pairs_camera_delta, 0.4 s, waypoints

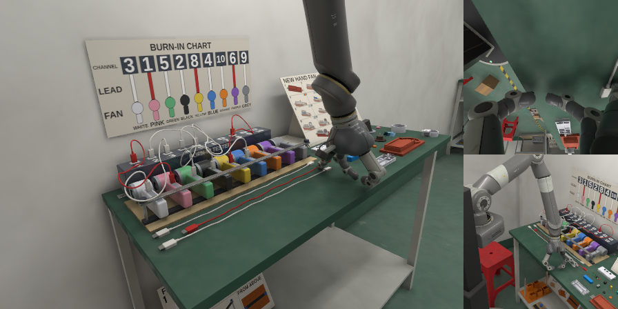R 347 68 722, 40 83 39, -33 -27 90, 16, tips 0 -21 158, 30 126 155, 0 19 160, -30 124 157. Base. Camera 341, -7 -94 -33

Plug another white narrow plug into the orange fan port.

position x=+28 y=+13 z=-33 rotation rx=-0.1 ry=+0.0 rz=+0.0 grip=-1 thumb thumb_x=+0 thumb_y=+0 thumb_z=+0 index index_x=+0 index_y=-2 index_z=+1 middle middle_x=+0 middle_y=+0 middle_z=+1 ring ring_x=+0 ring_y=+0 ring_z=+0 | base forward=+0 left=+0 turn_left=+0.0
